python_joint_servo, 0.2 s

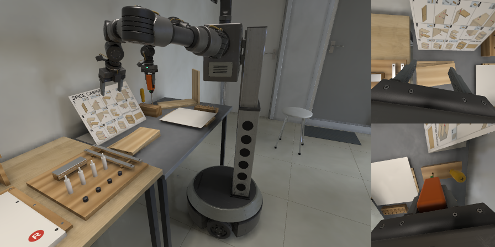R joints 108 6 -117 86 -65 20 -92, 560 -79 986, 0 1 -100, 99 -15 0, 43. L joints 112 63 -110 111 -63 0 -66, 550 382 1045, 38 -19 -90, -43 -91 1, 80. Torso joints 759. Base. Camera -66 1199 1279, 26 -88 -40, -96 -27 -3
right.servo_j([1.883, 0.106, -2.051, 1.498, -1.141, 0.342, -1.603])
right.gripper.move(0.043)
left.servo_j([1.963, 1.094, -1.913, 1.944, -1.106, -0.004, -1.151])
left.gripper.move(0.080)
torso.move(0.759)
base.move(0.000, 0.000, 0.000)

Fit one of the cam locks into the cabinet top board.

right.servo_j([1.887, 0.106, -2.050, 1.496, -1.144, 0.349, -1.605])
right.gripper.move(0.033)
base.move(0.000, 0.000, 0.001)
